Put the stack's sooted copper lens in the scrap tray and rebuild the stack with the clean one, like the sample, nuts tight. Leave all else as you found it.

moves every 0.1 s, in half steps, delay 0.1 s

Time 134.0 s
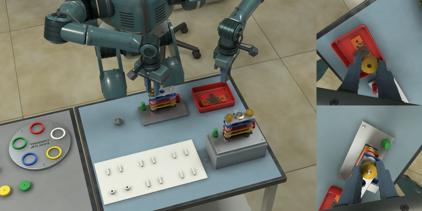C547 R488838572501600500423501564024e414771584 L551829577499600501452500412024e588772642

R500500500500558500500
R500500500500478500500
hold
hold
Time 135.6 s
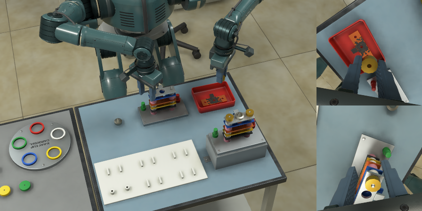C547 R482838565501600500422501562039e410772584 L546829577499600501452500412024e587771641

R431548470500432500500 L394504494
R436544484500432500500 L390506495e440484452
R439540495500432500500 L390504495e434482452
R437538505500430500500 L392504495e431486456
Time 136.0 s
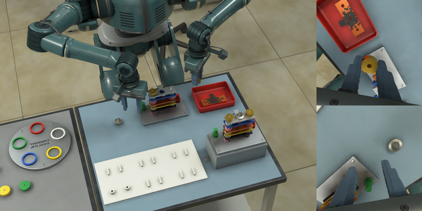C547 R468847560501600500402501518039e398780584 L523830576499600501452500412024e576769632

R438536507498436500500 L403504494
R448530510498450500500 L427504496
R465520508500466502500 L453502498
R484510504500484502500 L480500499
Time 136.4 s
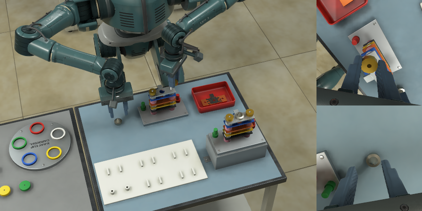C547 R456854562501600499403501476039e386786587 L505831575499600501452500412024e563767623

hold
hold
L500500500
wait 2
L500502500
hold
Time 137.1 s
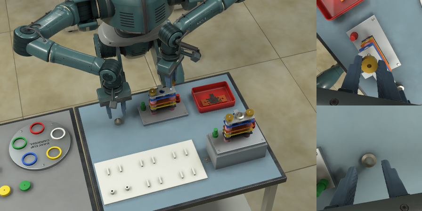C547 R455855562501600499404500472039e384787587 L503831575498600501452500412024e561767622

hold
hold
L502502499
L502506499
L502508500
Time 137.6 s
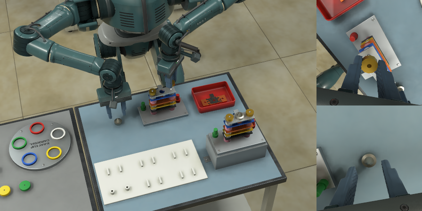C547 R455855562501600499404500472039e384787587 L504831575499600501452500412024e561767622

L500510502
L500510500
L500512500
L500500500
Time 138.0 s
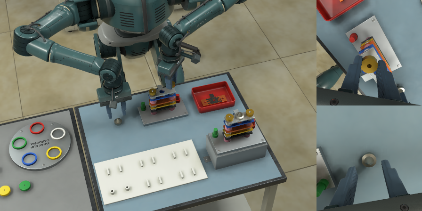C547 R455855562501600499404500472039e385787587 L504833575498600501452500412024e562768622

hold
hold
hold
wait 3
L500502500
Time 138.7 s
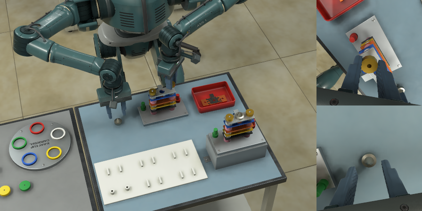C547 R455855562501600499404500472039e384787587 L503833575498600501452500412024e562768622

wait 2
L500502500
L499502498
hold
L501502496
L503500497498500500500
hold
L505500497
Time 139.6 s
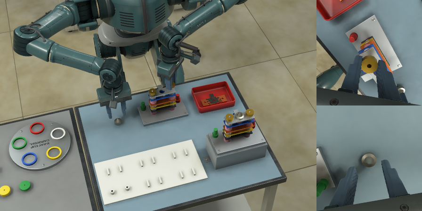C547 R455855562501600499404500472039e384787587 L503833575498600501452500413024e561768622

L504500499
L504502499
L502506499
L502508499
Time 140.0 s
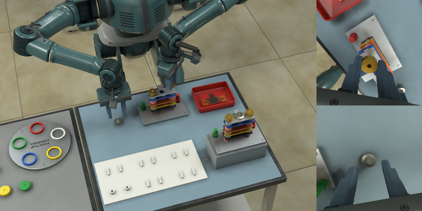C547 R455855562501600499404500472039e384787587 L503833575498600501452500413024e562768622

L502510499
L502510499
L502512499
L502510499
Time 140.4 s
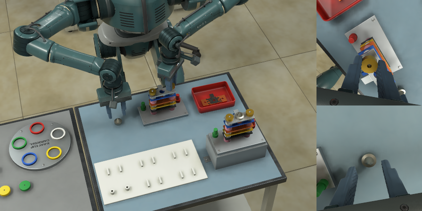C547 R455855562501600499404500472039e384787587 L503835575498600500452500412024e562769622

hold
hold
L502504499500546500500
L502504499500592500500e508520494
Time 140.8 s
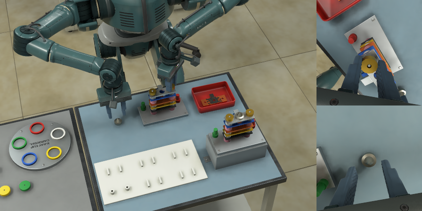C547 R455855562501600499404500472039e384787587 L503836575498600500452500412024e562769621

L500504498500614500500
L500504498498618500500
L500504500500616502500e510524492
L500502500500610500506
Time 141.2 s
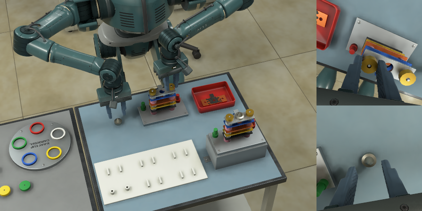C547 R455855562501600499404500472039e385787587 L503836575499600500406499467024e564774620

L500502500500572500500
hold
L500500500
R500504500 L502500500500500500500
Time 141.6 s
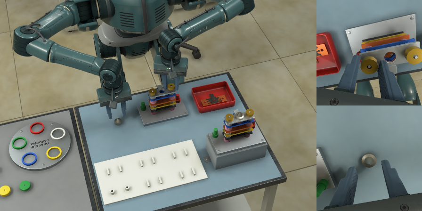C547 R455855562501600499404500472039e384787587 L504836575499600501402499519030e565777619

R500522500 L509500506
R501542502500502500500 L513500516
R501548502 L507500529
R501542502 L499500535
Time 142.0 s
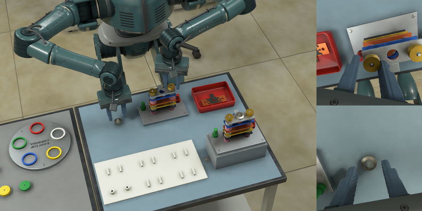C547 R455860562501600499404500473039e385788587 L504836577498600500402498519030e566777620

R502526500 L489498512e494490500
R500510500500500500484 L479498476
L480500448
L485502438
